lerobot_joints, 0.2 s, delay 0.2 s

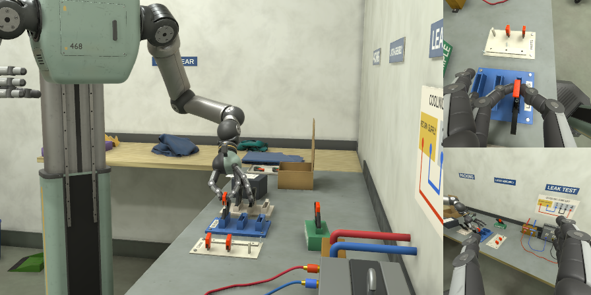R joints -14 45 30 116 -65 35 122, 455 -264 436, 42 91 -7, 89 -40 20, 126, tips 0 -75 145, 23 74 147, 0 74 147, -23 74 147. L joints -36 28 22 116 -56 -20 108, 360 311 102, 51 -40 -76, -67 -74 -7, 3, tips 0 11 144, 23 -78 145, 0 -10 146, -23 -77 145. Torso joints 906. Base. Camera 1595 -495 477, -83 53 -15, 54 84 0
{"right_j1.pos": -13.7, "right_j2.pos": 45.1, "right_j3.pos": 30.0, "right_j4.pos": 116.2, "right_j5.pos": -65.3, "right_j6.pos": 34.7, "right_j7.pos": 121.7, "right_grip.pos": 100, "right_thumb_x.pos": 0.0, "right_thumb_y.pos": -75.3, "right_thumb_z.pos": 145.1, "right_index_x.pos": 23.0, "right_index_y.pos": 73.6, "right_index_z.pos": 146.7, "right_middle_x.pos": 0.0, "right_middle_y.pos": 73.6, "right_middle_z.pos": 146.7, "right_ring_x.pos": -23.0, "right_ring_y.pos": 73.6, "right_ring_z.pos": 146.7, "left_j1.pos": -36.0, "left_j2.pos": 28.1, "left_j3.pos": 21.8, "left_j4.pos": 115.6, "left_j5.pos": -56.4, "left_j6.pos": -20.2, "left_j7.pos": 108.1, "left_grip.pos": 2, "left_thumb_x.pos": 0.0, "left_thumb_y.pos": 10.6, "left_thumb_z.pos": 144.1, "left_index_x.pos": 23.0, "left_index_y.pos": -77.5, "left_index_z.pos": 144.9, "left_middle_x.pos": 0.0, "left_middle_y.pos": -9.7, "left_middle_z.pos": 145.7, "left_ring_x.pos": -23.0, "left_ring_y.pos": -77.4, "left_ring_z.pos": 145.5, "t1.pos": 905.6, "forward.pos": 0.0, "left.pos": 0.0, "turn_left.pos": 0.0}

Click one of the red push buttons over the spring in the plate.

{"right_j1.pos": -13.7, "right_j2.pos": 45.1, "right_j3.pos": 30.0, "right_j4.pos": 116.2, "right_j5.pos": -65.3, "right_j6.pos": 34.7, "right_j7.pos": 121.7, "right_grip.pos": 100, "right_thumb_x.pos": 0.0, "right_thumb_y.pos": -75.3, "right_thumb_z.pos": 145.1, "right_index_x.pos": 23.0, "right_index_y.pos": 73.6, "right_index_z.pos": 146.8, "right_middle_x.pos": 0.0, "right_middle_y.pos": 73.6, "right_middle_z.pos": 146.8, "right_ring_x.pos": -23.0, "right_ring_y.pos": 73.6, "right_ring_z.pos": 146.8, "left_j1.pos": -37.7, "left_j2.pos": 27.4, "left_j3.pos": 22.8, "left_j4.pos": 114.2, "left_j5.pos": -55.2, "left_j6.pos": -18.3, "left_j7.pos": 105.0, "left_grip.pos": 0, "left_thumb_x.pos": 0.0, "left_thumb_y.pos": -16.3, "left_thumb_z.pos": 128.2, "left_index_x.pos": 23.0, "left_index_y.pos": -78.2, "left_index_z.pos": 144.8, "left_middle_x.pos": 0.0, "left_middle_y.pos": 29.4, "left_middle_z.pos": 117.7, "left_ring_x.pos": -23.0, "left_ring_y.pos": -77.3, "left_ring_z.pos": 145.6, "t1.pos": 905.6, "forward.pos": -0.2, "left.pos": 0.1, "turn_left.pos": 0.0}
